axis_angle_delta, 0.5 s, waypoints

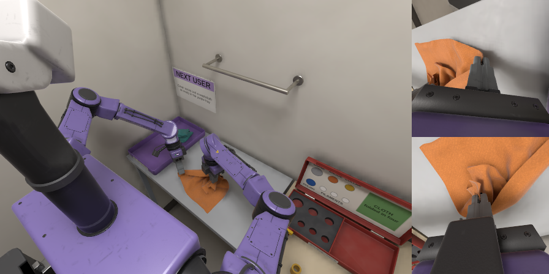R 476 76 860, -1 0 -100, 33 94 -1, 4. L 436 237 846, -19 -33 -92, 46 80 -39, 3. Base. Camera 34 -278 1638, 56 48 -68, 60 -80 -7

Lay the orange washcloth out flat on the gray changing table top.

right position: 3.4 1.1 -2.6; rotation: 0.03 -0.13 0.99 4.0; gripper: 0.0
left position: -0.6 2.2 -2.5; rotation: -0.51 0.30 0.80 3.6; gripper: 0.5
base: 0.0 0.0 0.0
